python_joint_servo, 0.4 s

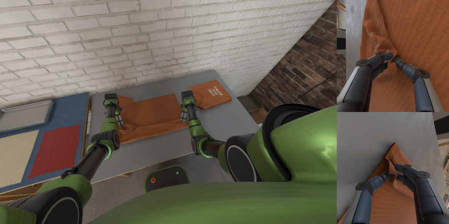R joints 6 15 81 -7 -95 -150, 487 -249 28, -51 29 -81, -60 55 58, 0, tips 0 -6 142, 12 11 146, -12 10 146. L joints 1 36 48 -10 -83 -168, 586 251 32, -61 0 -79, 76 26 -59, 0, tips 0 6 143, 12 -7 145, -12 -9 145. Torso joints 664. Base. Head -15 58. Camera 102 -18 855, 51 -14 -85, -26 -97 0
right.servo_j([0.113, 0.265, 1.406, -0.128, -1.657, -2.611])
right.gripper.move(0.000)
right.move_thumb(0.000, -0.006, 0.142)
right.move_index(0.012, 0.011, 0.146)
right.move_middle(-0.012, 0.010, 0.146)
left.servo_j([0.020, 0.624, 0.846, -0.167, -1.444, -2.937])
left.gripper.move(0.000)
left.move_thumb(0.000, 0.006, 0.143)
left.move_index(0.012, -0.007, 0.145)
left.move_middle(-0.012, -0.009, 0.145)
torso.move(0.664)
base.move(0.000, 0.000, 0.000)
head.move(-0.260, 1.013)

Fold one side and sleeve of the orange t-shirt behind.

right.servo_j([0.112, 0.262, 1.411, -0.129, -1.656, -2.610])
right.move_thumb(0.000, 0.002, 0.138)
right.move_index(0.012, 0.000, 0.142)
right.move_middle(-0.012, 0.001, 0.142)
left.servo_j([0.019, 0.623, 0.847, -0.170, -1.438, -2.934])
left.move_thumb(0.000, 0.000, 0.140)
left.move_index(0.012, -0.003, 0.142)
left.move_middle(-0.012, -0.001, 0.142)
